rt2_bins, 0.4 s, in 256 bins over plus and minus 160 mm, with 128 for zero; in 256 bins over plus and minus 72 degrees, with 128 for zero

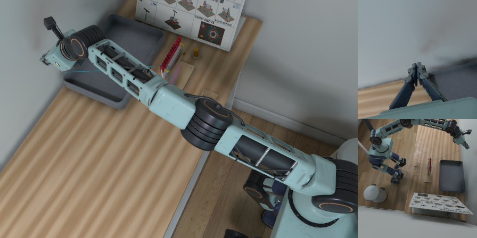R 913 -23 1013, 75 0 -66, 1 -100 1, 1. Base. Camera 262 346 1825, 22 -39 -89, -90 -44 -3

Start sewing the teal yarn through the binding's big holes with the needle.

0 153 149 131 128 119 129 255 128 128 128
